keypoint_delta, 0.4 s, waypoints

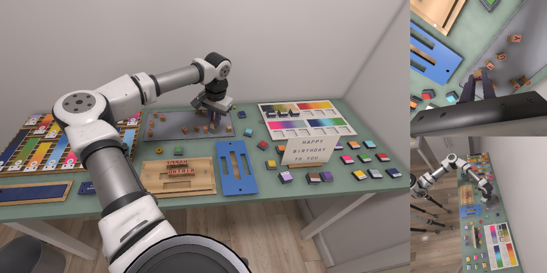R 34 500 524, 0 100 1, -83 0 56, 16. Base. Head -13 48. Camera 571, 0 74 67, 100 0 0

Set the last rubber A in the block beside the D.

R450494441501499522502500477 B500500500
